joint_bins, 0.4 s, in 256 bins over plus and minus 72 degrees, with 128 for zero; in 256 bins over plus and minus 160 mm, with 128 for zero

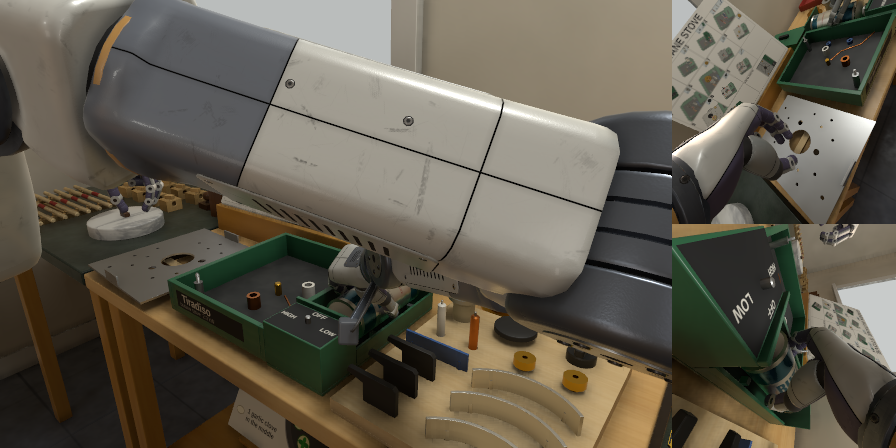R joints 10 76 -44 118 60 -12 -44, 477 -281 832, 62 -5 -78, 26 95 15, 67, tips 15 5 125, 24 87 126, 6 86 126, -11 43 56, -22 42 51. L joints 94 64 -108 119 81 -40 6, 485 185 932, 0 0 -100, -63 78 0, 24, tips 15 -27 124, 24 -66 125, 7 -67 125, -10 -40 66, -21 -39 59. Torso joints 693. Base. Camera -119 -509 1186, 85 40 -34, 41 -91 -3

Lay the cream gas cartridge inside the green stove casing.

131 137 131 135 133 125 131 197 128 127 128 128 129 128 128 129 128 128 128 129 128 128 128 128 128 128 128 128 128 128 64 128 128 128 128 128 128 128 128 128 128 128 128 128 128 128 128 128 128 128
